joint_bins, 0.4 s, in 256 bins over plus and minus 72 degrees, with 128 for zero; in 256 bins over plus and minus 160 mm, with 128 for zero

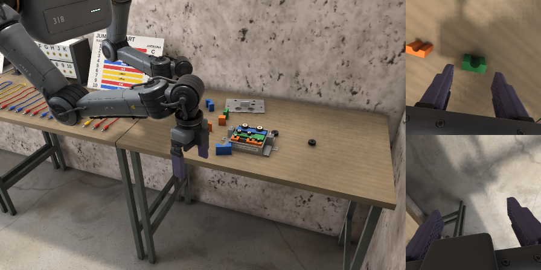R joints 29 -10 -12 78 -7 -109 23, 564 -80 219, 0 0 -100, 0 -100 0, 94. L joints -30 5 -4 122 54 -92 80, 230 304 82, 0 1 -100, -78 -62 0, 55. Torso joints 707. Base. Camera 1020 -637 775, -50 67 -55, 81 59 -3

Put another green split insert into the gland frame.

128 128 128 128 128 128 128 255 131 111 140 118 124 139 113 149 128 128 128 128
